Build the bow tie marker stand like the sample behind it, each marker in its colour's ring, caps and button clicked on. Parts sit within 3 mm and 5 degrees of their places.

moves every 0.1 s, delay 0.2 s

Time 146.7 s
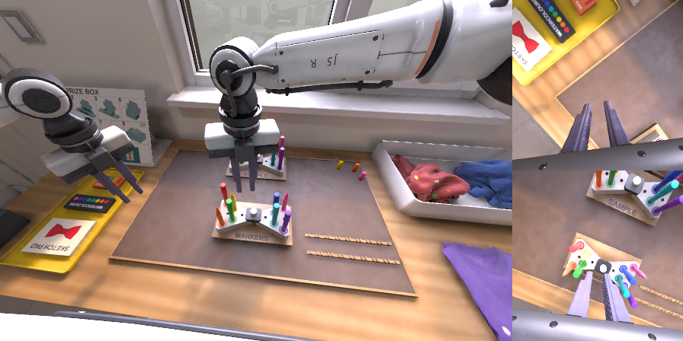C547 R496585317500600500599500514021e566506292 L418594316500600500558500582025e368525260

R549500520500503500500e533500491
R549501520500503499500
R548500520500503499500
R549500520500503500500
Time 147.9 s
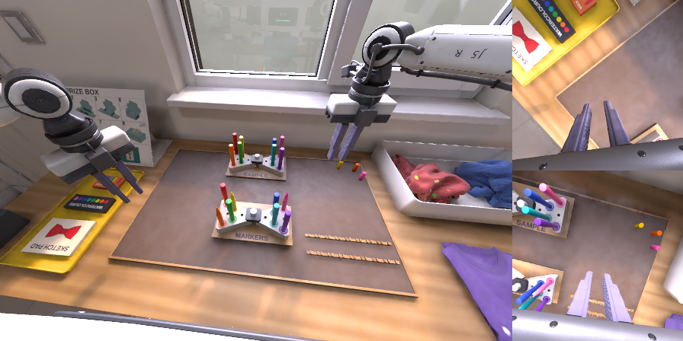C547 R561584343500600499600500500021e602512281 L418594316500600500558500582025e368525260

R548504519500503500500
R548509519500503500500e499508503
R546516519501503499500
R539526517501503499500
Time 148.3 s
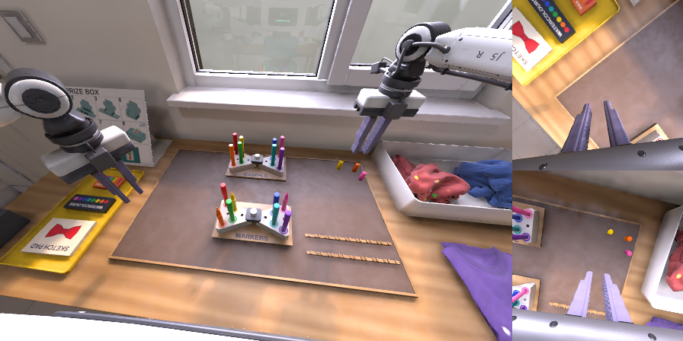C547 R582585352499600499600501495021e605516280 L418594316500600500558500582025e368525260

R533535514500503499500
R523542510
R514544507501501499500
R507538504
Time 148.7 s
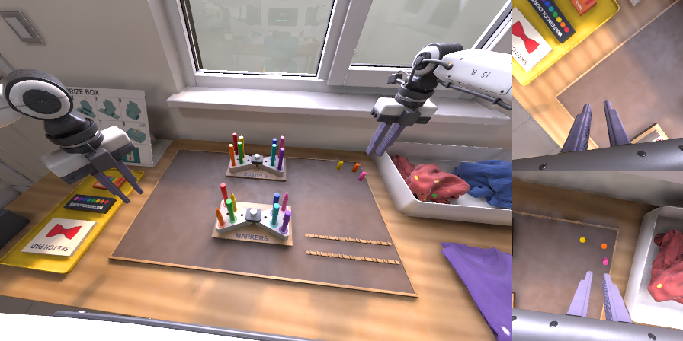C547 R599596359499600499600500491021e602524284 L418595316500600500558500582025e368525260

R503528502501501500500
R500515501
hold
hold
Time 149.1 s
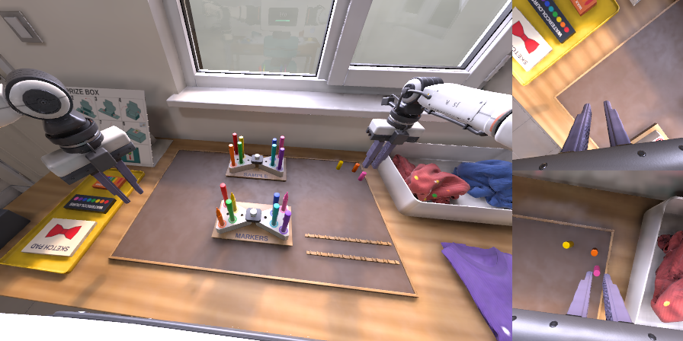C547 R604612361500600500599500489021e600533287 L418595316500600500558500582025e368525260

hold
hold
R500506499500500500511
R499513498
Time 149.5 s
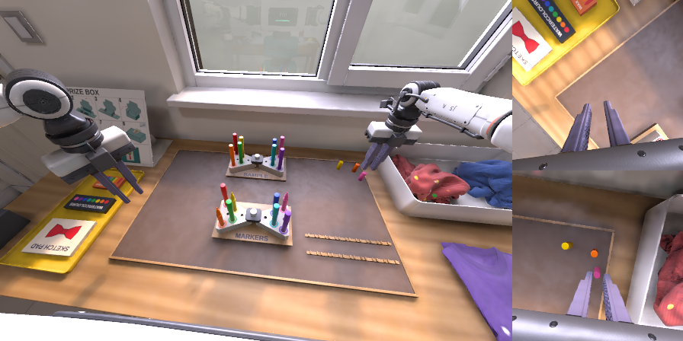C547 R603613361500600500599500489021e600534287 L418595316500600500558500582025e368525260

R499517498
R500516499
R500516500
R499515500
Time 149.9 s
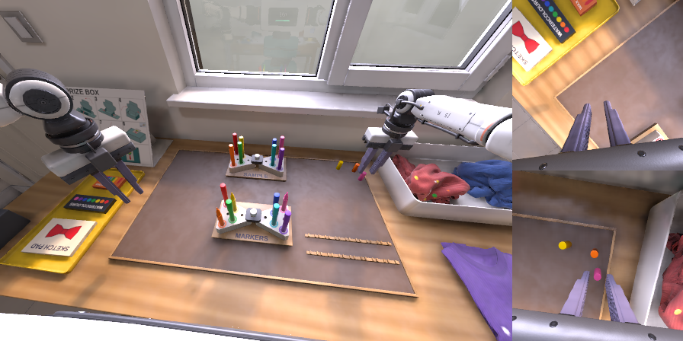C547 R603619360500600500599500489032e600536286 L418595316500600500558500582025e368525260

R499513500
R500509500
R500505500
R500502500
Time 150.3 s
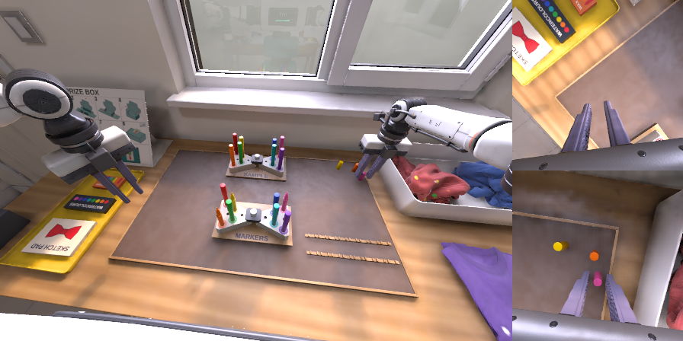C547 R603625360500600500599500489032e599539287 L418595316500600500558500582025e368525260

hold
hold
R501500500500500500475
hold
hold
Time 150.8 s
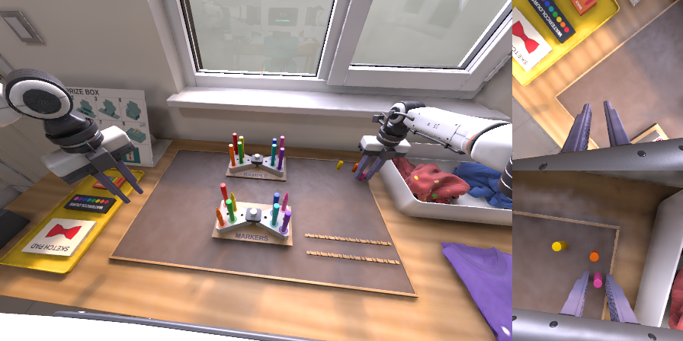C547 R603626360500600500599500489032e599540287 L418595316500600500558500582025e368525260

hold
hold
hold
R500498500
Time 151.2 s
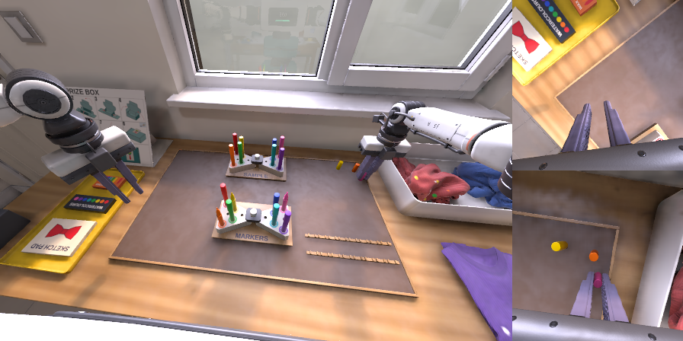C547 R603626360500600500599500489015e599540287 L418595316500600500558500582025e368525260

R500488500
R499476500
R496463498500502500500
R492454496500503500500
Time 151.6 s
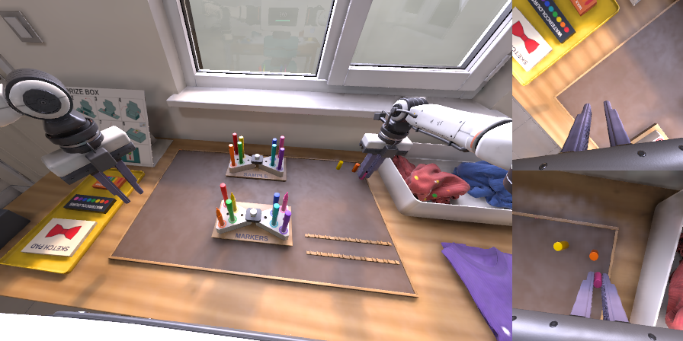C547 R603622360500600500599500489015e599539287 L418595316500600500558500582025e368525260

R487450493499504500500
R480452490499505500500
R471457486499506500500e506471490
R465464482499506500500e505472489
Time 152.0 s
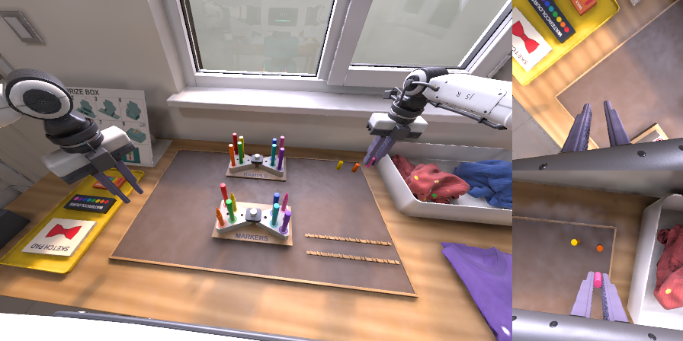C547 R599602358500600500599500484015e604528284 L418595316500600500558500582025e368525260

R459472480499505501500
R455480478499505501500
R453488477500505501500
R451493476500505501500
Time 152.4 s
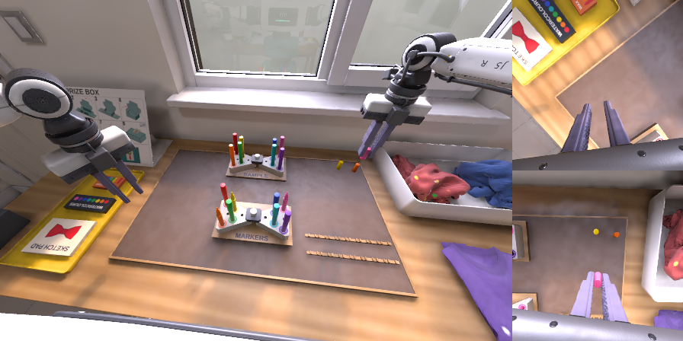C547 R583588350500600500597500476015e606516279 L418594316500600500558500582025e368525260

R451497476499506501500
R451500476499506501500
R450500477500505501500e487489505
R450500476500505500500
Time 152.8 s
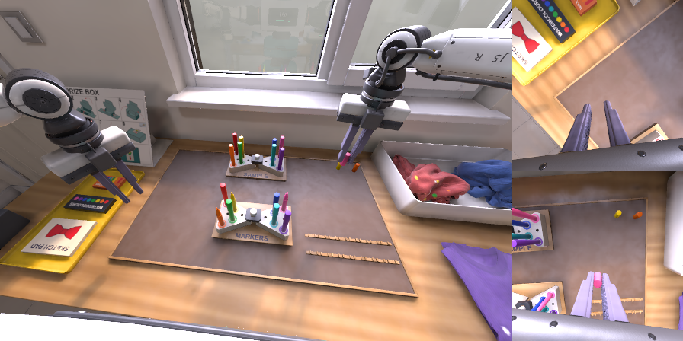C547 R562585339500600500595500468015e605511278 L418594316500600500558500582025e368525260

R451500476499506500500
R451501476499506501500
R452502477500504501500
R455503478500503501500
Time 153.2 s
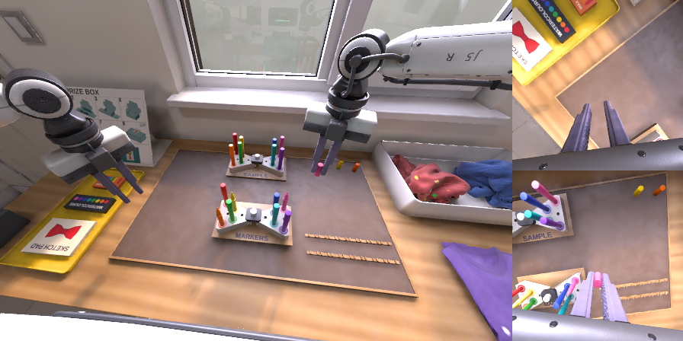C547 R540585329500600500592500460015e598507281 L418594316500600500558500582025e368525260

R466506483
R478509490500501501500
R490507495
hold
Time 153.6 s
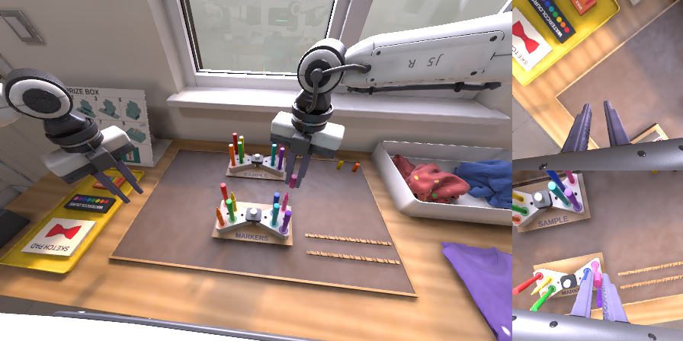C547 R523587321500600500590500457015e589505285 L418594316500600500558500582025e368525260

hold
hold
R501505501
R501511501
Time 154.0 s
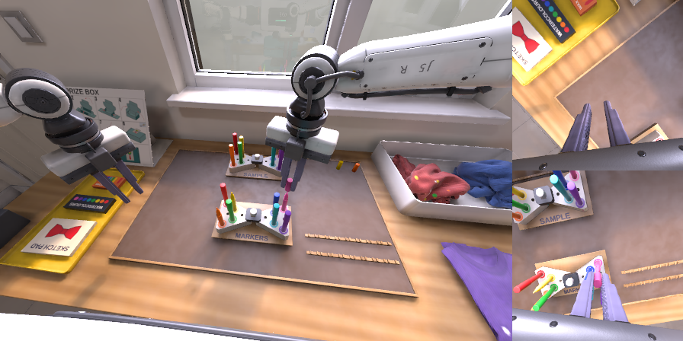C547 R522588320499600500590501456015e588505286 L418594316500600500558500582025e368525260

R500515500
R500515500
R500515500
R500515500e496503503
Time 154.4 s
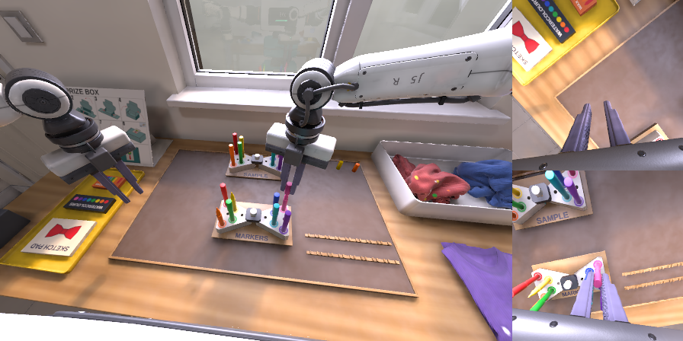C547 R522593320499600500590501456015e587507287 L418594316500600500558500582025e368525260

R500513500
R500508500
R500504500 L500500500
R500501500
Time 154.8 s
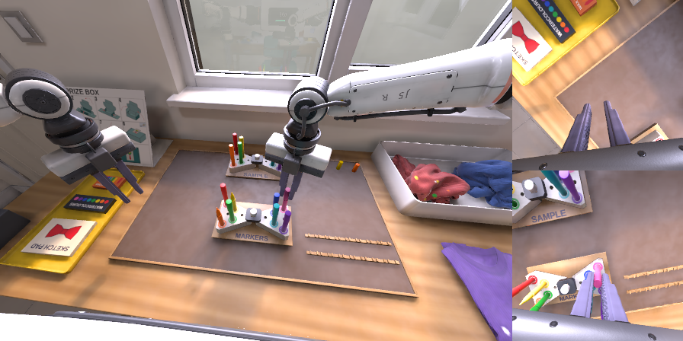C547 R522600320499600500590501456015e587509288 L418595316500600500558500582025e368525260

hold
hold
R500500500500500500517
hold
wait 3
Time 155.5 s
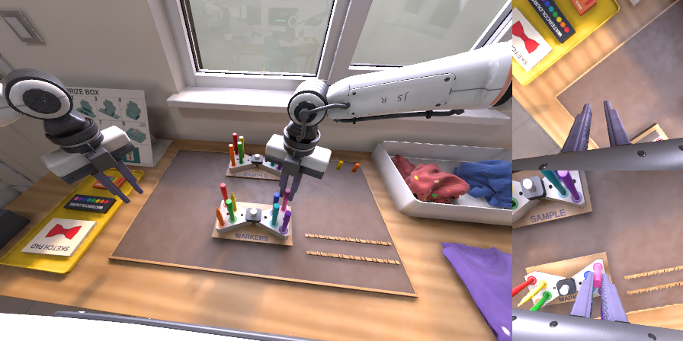C547 R522600320499600500590501456015e587509288 L418595316500600500558500582025e368525260

hold
R500495500
R500484500
R505474504
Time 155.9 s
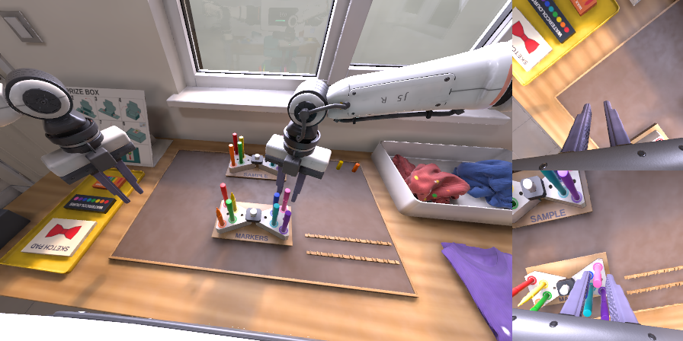C547 R522600320499600500590501456032e587509288 L418595316500600500558500582025e368525260

R513468511500499499500
R523472520501498499500
R532482528502496499500
R538491532502495499500
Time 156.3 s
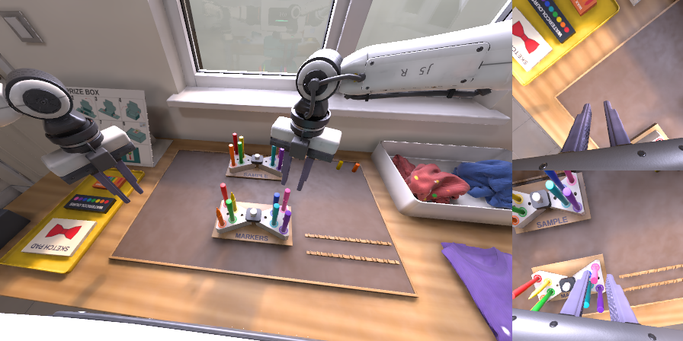C547 R525588323500600500590500457032e588506286 L418595316500600500558500582025e368525260

R541497534502494499500
R541499535503494498500
R540500535503494498500
R540500535503495498500
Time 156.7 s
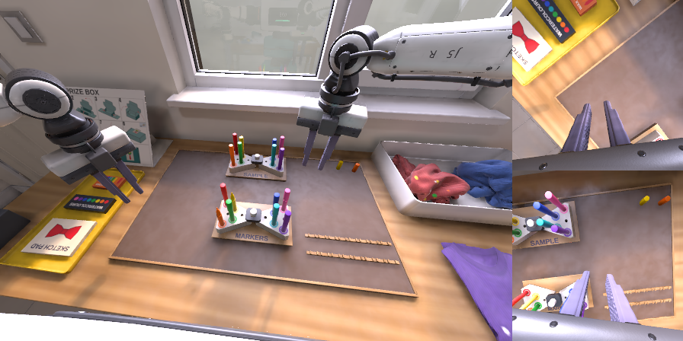C547 R544584339501600504594501466032e596508283 L418595316500600500558500582025e368525260

R541500534503495499500
R541501534504494499500
R540502534504494499500
R539506535504494499500
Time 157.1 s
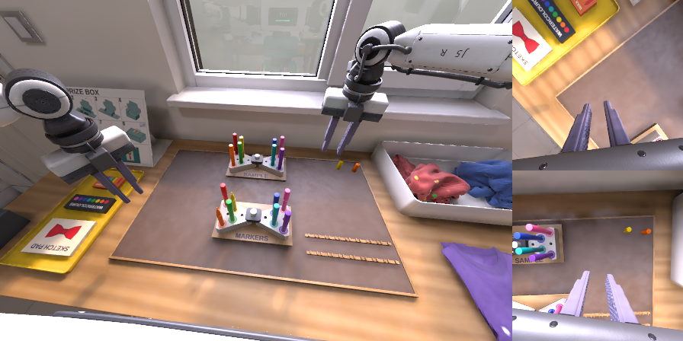C547 R562585354502600508596500474032e598513284 L418595316500600500558500582025e368525260

R538512534504494499500
R535522531504494499500
R530531526503494499500
R523539521503495499500
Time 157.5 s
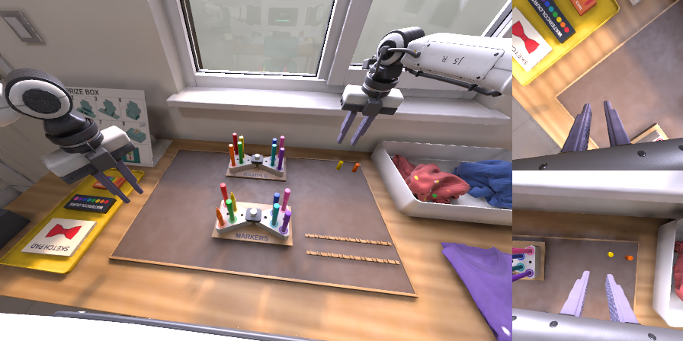C547 R577588367502599512598501481032e597518286 L418595316500600500558500582025e368525260

R514544514503496499500
R507541508503497499500
R503533504502498499500
R501521502
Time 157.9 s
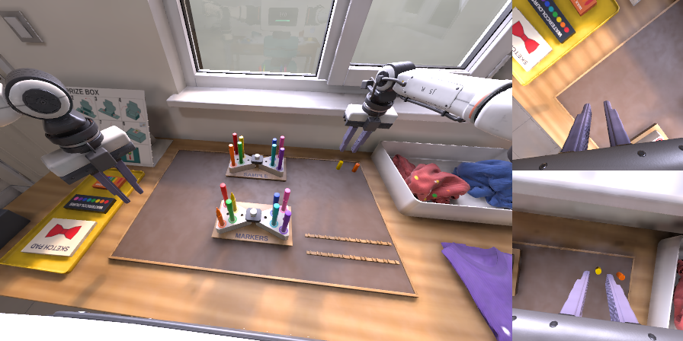C547 R586606375502599516599500488032e594529290 L418595316500600500558500582025e368525260

R499509501
hold
hold
R500500500
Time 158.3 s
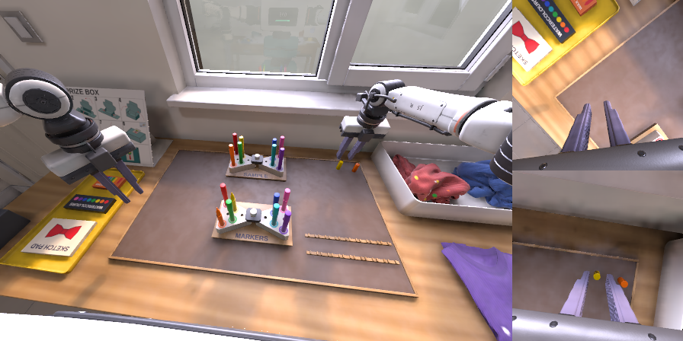C547 R586613375502599517599500489032e593534290 L418595316500600500558500582025e368525260

R500504500
R499510500
R499518500
R500525500
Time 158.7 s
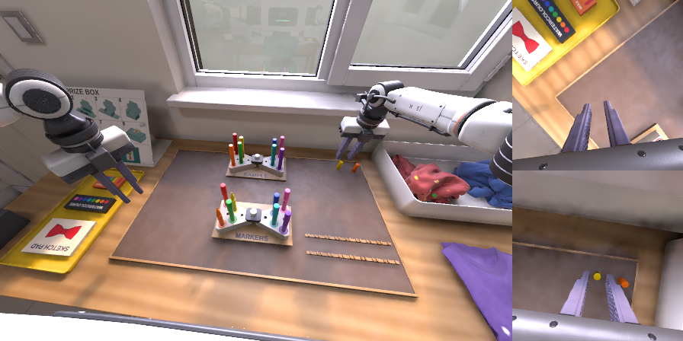C547 R586614376502599517599500489032e593534290 L418595316500600500558500582025e368525260

R500524500
R500517500
R500508500
hold
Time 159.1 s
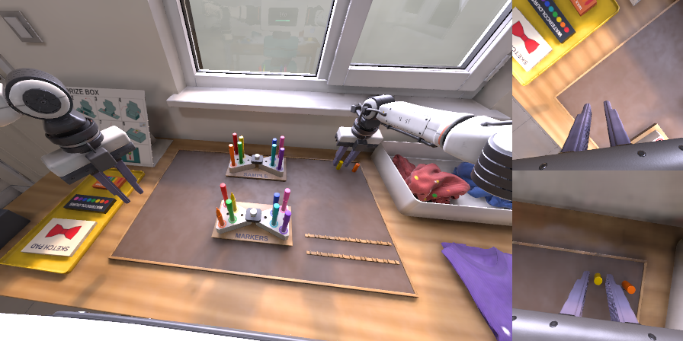C547 R586624375502599517599500489032e591539291 L418595316500600500558500582025e368525260

R500500500
hold
hold
R500500500500500500475
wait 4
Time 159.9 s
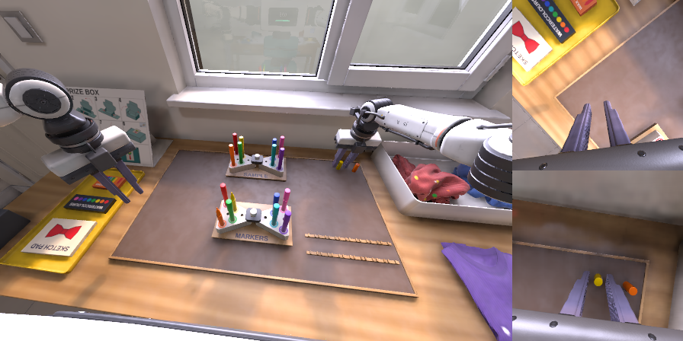C547 R586625375502599517599500489032e591541291 L418595316500600500558500582025e368525260

hold
R500494500
R500484500
R499472499
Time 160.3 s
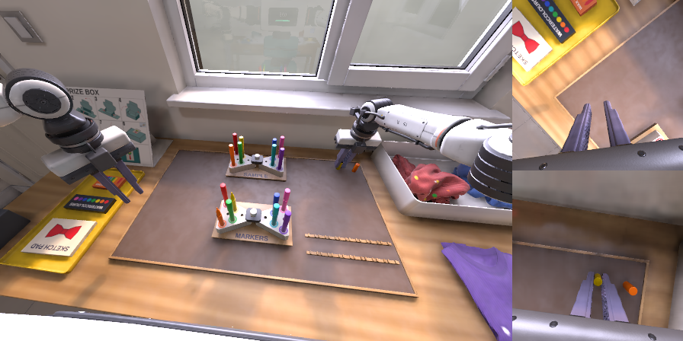C547 R586625375502599517599500489015e591541291 L418595316500600500558500582025e368525260

R496462498500499500500e506475498
R492455496500497500500
R486453492499496500500
R480455489499496500500
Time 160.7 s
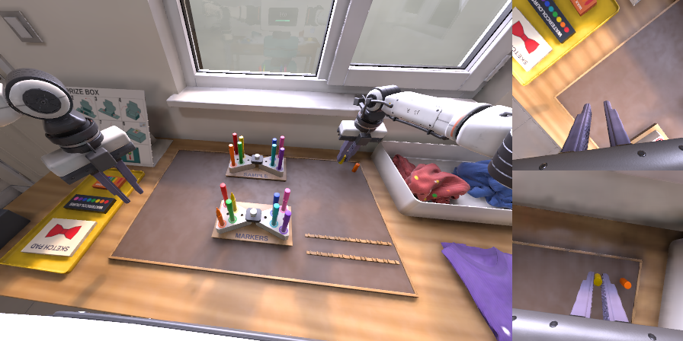C547 R585614375502598518599500490015e594533290 L418594316500600500558500582025e368525260

R473460486499496501500
R468466482500496501500
R463473479500496500500
R459481478499495500500
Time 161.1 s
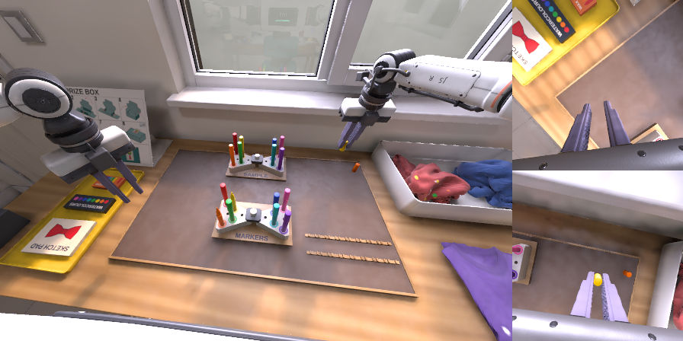C547 R577594371501599517600500496015e597521287 L418594316500600500558500582025e368525260

R456488477499495500500
R454493476499496501500
R454496476499496501500e491489501
R454499476500496500500e488489502
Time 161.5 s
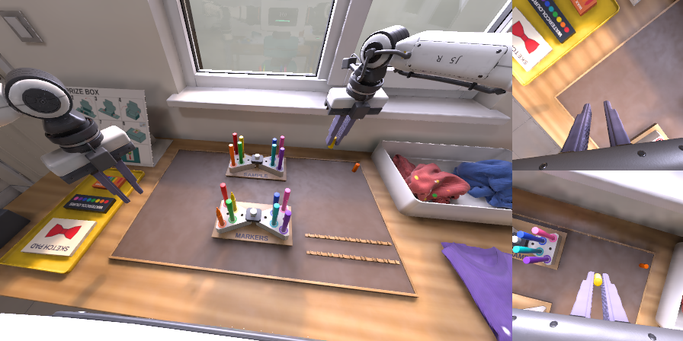C547 R559585361500598517600499503015e597514285 L418594316500600500558500582025e368525260

R455500476500495500500e487491503
R455500475499495500500
R455500476499496501500
R454500476500496501500
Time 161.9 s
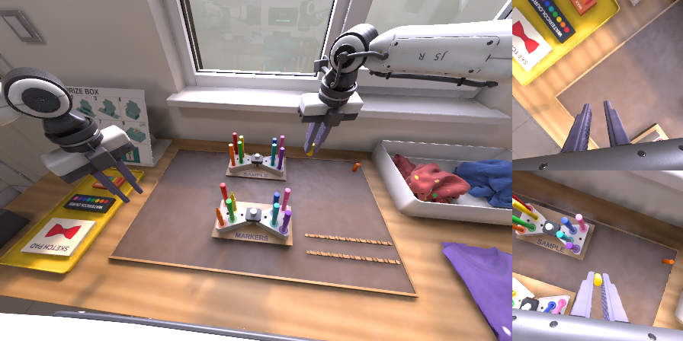C547 R537584349499599517599499510015e591508286 L418594316500600500558500582025e368525260

R454500476500495500500
R455500476500495500500
R455500475499496501500
R455500475499496501500
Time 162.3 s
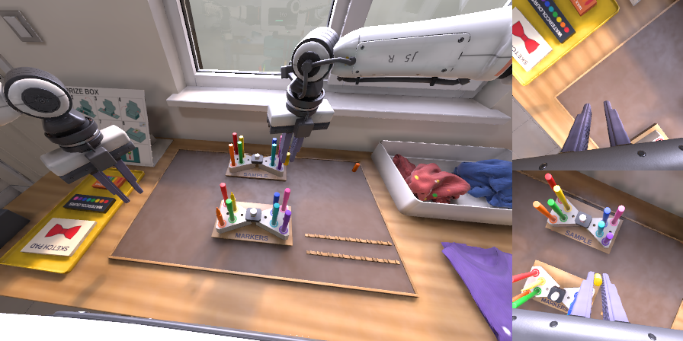C547 R517584338498599517599499517015e581506289 L418594316500600500558500582025e368525260

R455501476500496500500
R455502476500496500500e466494503
R457502477500497501500
R465504481
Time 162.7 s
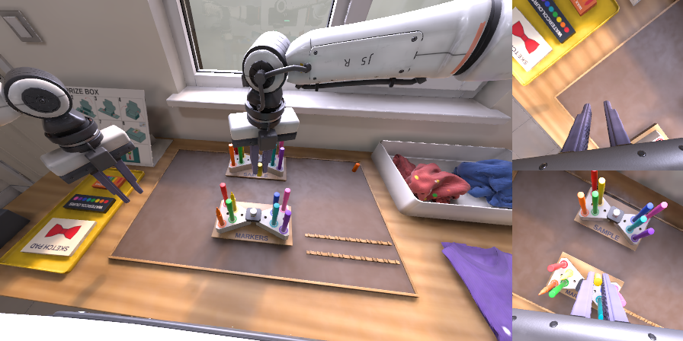C547 R500584329497599516598499522015e571505291 L418594316500600500558500582025e368525260

R476508487
R486508493
R495504498500499500500
hold
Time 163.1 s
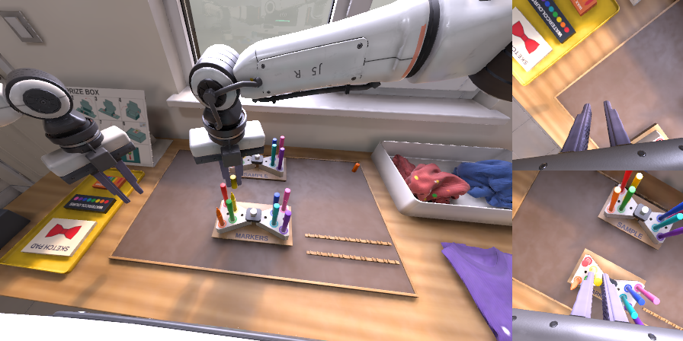C547 R485587321496599516597500524015e559504291 L418595316500600500558500582025e368525260

hold
R500500500
R500503499
R501509499
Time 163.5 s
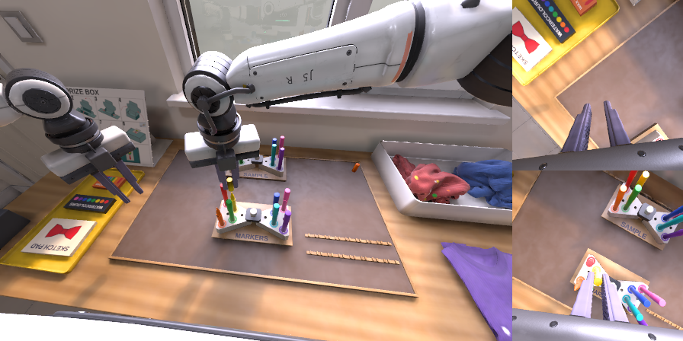C547 R483588320496599516597500525015e557505292 L418594316500600500558500582025e368525260

R501514499
R500516500
R500516500
R500516500
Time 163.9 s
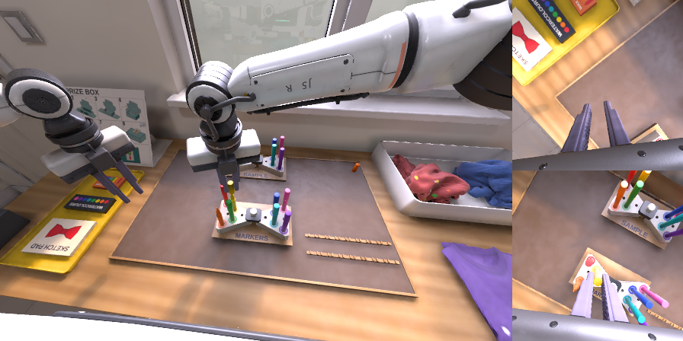C547 R484591320496599516597500525015e557506292 L418594316500600500558500582025e368525260

R500514500
R500510500
R500506500
hold
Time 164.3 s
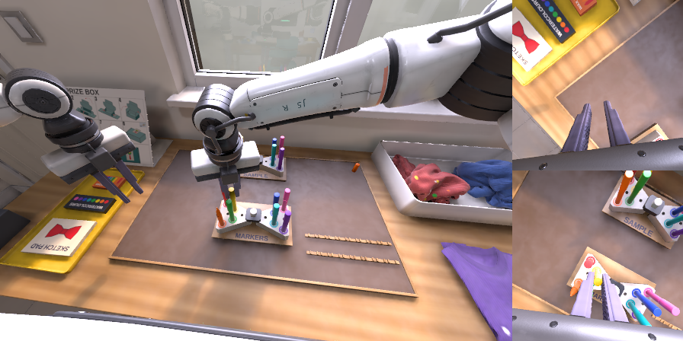C547 R484598320496599516597500525015e557509293 L418594316500600500558500582025e368525260

hold
R500501500500500500517
hold
hold
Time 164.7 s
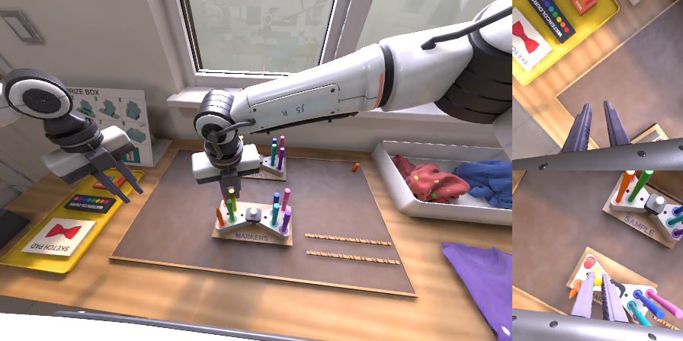C547 R484599320496599516597500525015e556510294 L418594317500600500558500582025e368525260

hold
R500498500
R500488500
R501476501
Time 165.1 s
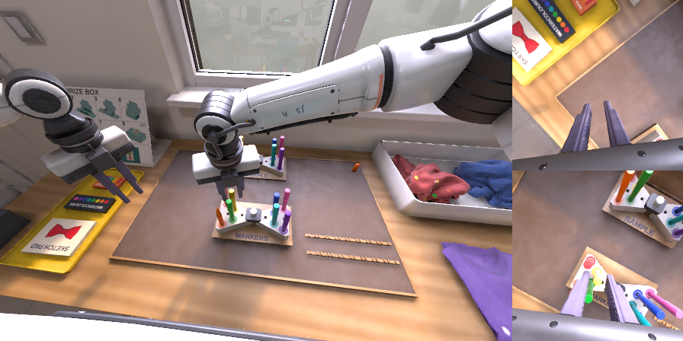C547 R484600320496599516597500525032e556510294 L418594316500600500558500582025e368525260

R507465503
R515460507500501500500
R529466513499502500500
R541478518499503500500
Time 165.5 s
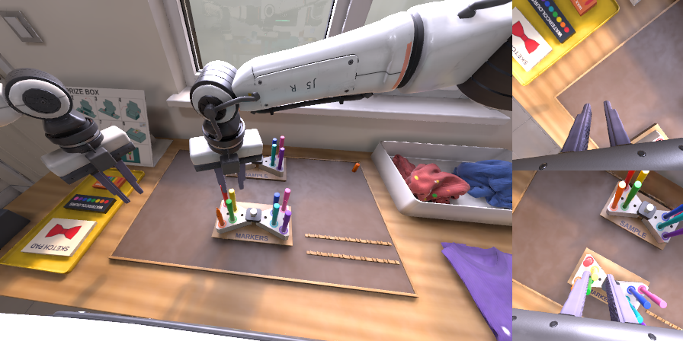C547 R486588321496599517597500525032e559506292 L418594316500600500558500582025e368525260

R548488521500504500500
R550495522500504500500
R550498522500504499500
R551500522500504499500e531502491
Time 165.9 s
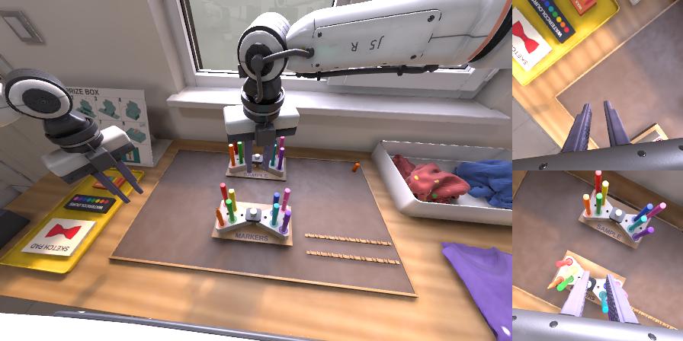C547 R503579329496599516598500520032e573502289 L418594316500600500558500582025e368525260

R550501522500505500500
R550500523500505500500
R550500523500504499500
R550501522501504499500
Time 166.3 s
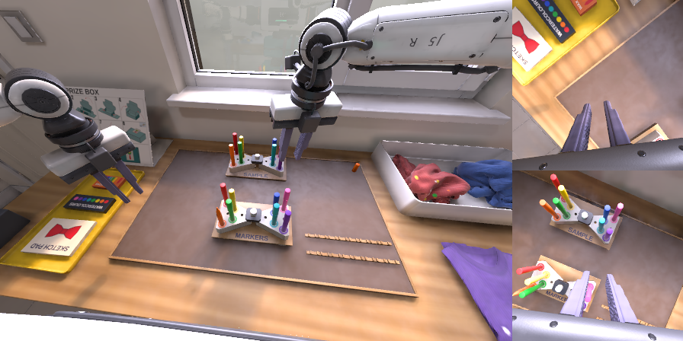C547 R525579338497599516599501514032e588504286 L418594316500600500558500582025e368525260

R550501521501504499500
R551500522500504500500
R550500523500504500500
R550500522500504499500
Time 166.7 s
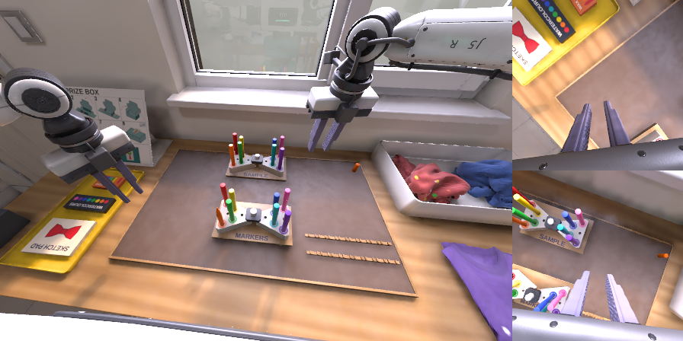C547 R547579348499599517600500508032e598508282 L418594317500600500558500582025e368525260

R550500522500504499500e508504495
R550500522501505500500
R549501522501505500500
R549505522500504499500
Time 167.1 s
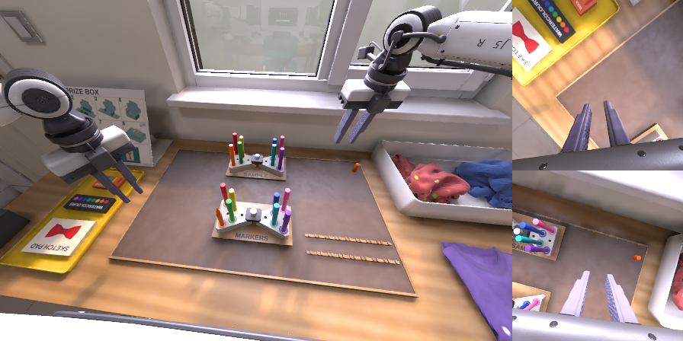C547 R569579358499599517600500502032e603511280 L418594316500600500558500582025e368525260

R547514521500504499500
R542524519501504499500
R534536515501504500500
R525544512501504500500
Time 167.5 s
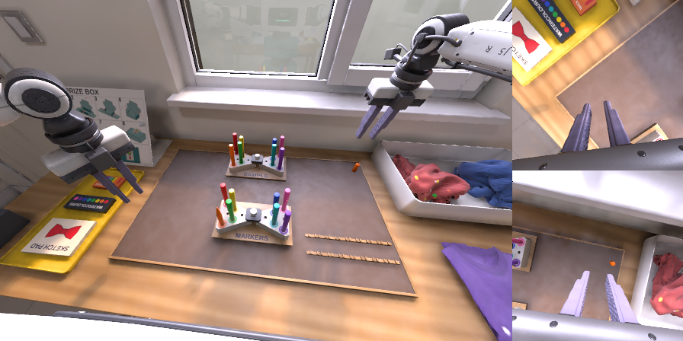C547 R590583367500599516600500495032e604516281 L418594316500600500558500582025e368525260

R516548508500503499500
R510548505500502499500
R505540503
R502530501
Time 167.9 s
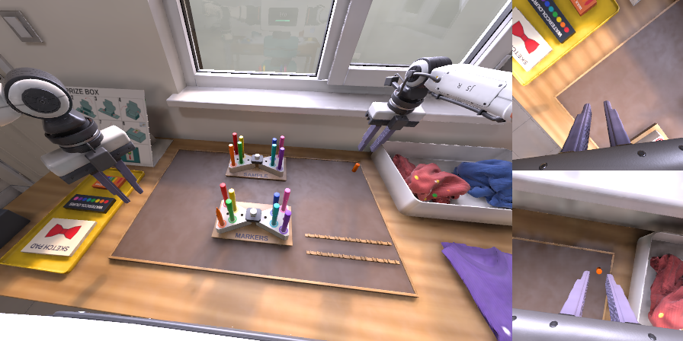C547 R600602371501599516600500490032e602527285 L418594316500600500558500582025e368525260

R500515500
R500505500
hold
hold
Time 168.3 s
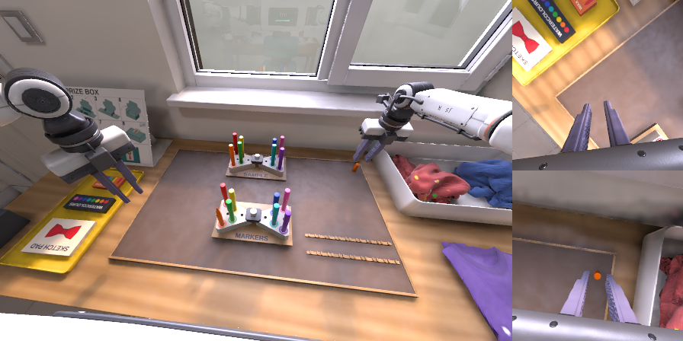C547 R601613372502599517599500490032e600534286 L418594316500600500558500582025e368525260

R500506500
R500514501
R500522501
R500525500
R500520500
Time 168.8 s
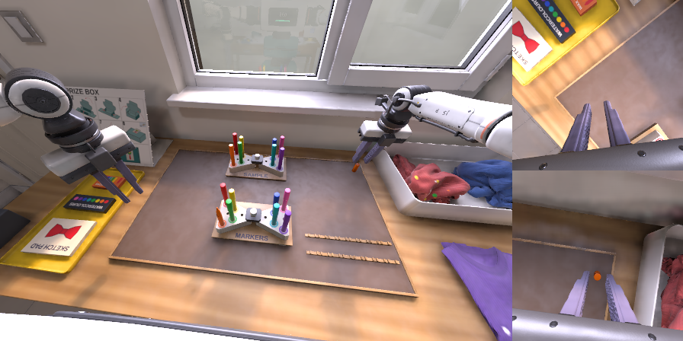C547 R601616372502599517599500490032e600535287 L418594316500600500558500582025e368525260

R500512500
R500506500
hold
R500500500
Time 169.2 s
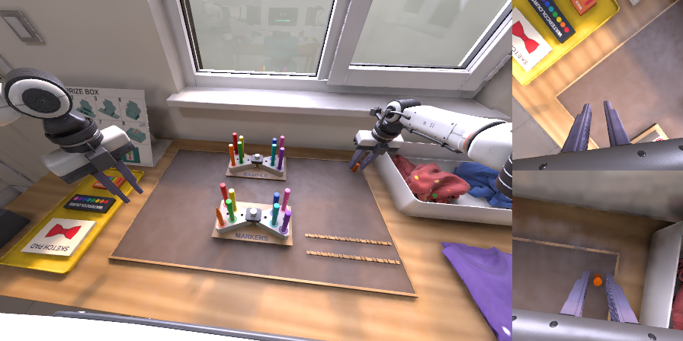C547 R601624372502599517599500490032e598540287 L418594316500600500558500582025e368525260

hold
R500500500500501500475
hold
R500500500
hold
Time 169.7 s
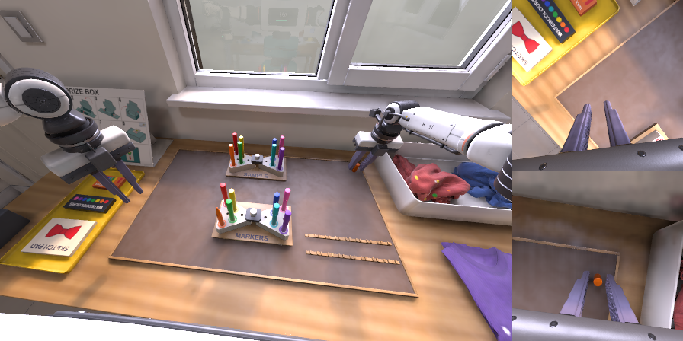C547 R601625372502599517599500489032e598541288 L418594316500600500558500582025e368525260

hold
hold
R500498500
R500489500
R500478500500499500500
